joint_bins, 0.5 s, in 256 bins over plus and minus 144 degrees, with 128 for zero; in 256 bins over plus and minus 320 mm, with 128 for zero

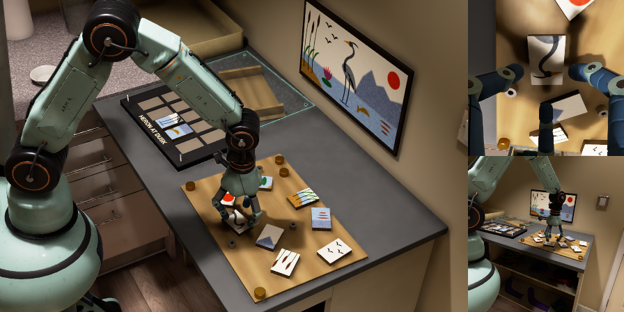R joints 21 20 113 4 41 -12, 401 -160 59, -1 1 -100, 97 -22 -1, 56, tips 0 -36 147, 31 18 146, -31 18 147. Torso joints 286. Base. Camera -23 -1192 1171, 28 71 -64, 93 -37 0

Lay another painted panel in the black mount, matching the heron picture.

128 129 128 128 127 128 105 128 127 128 129 128 128 127 128 128 128 128 128 128
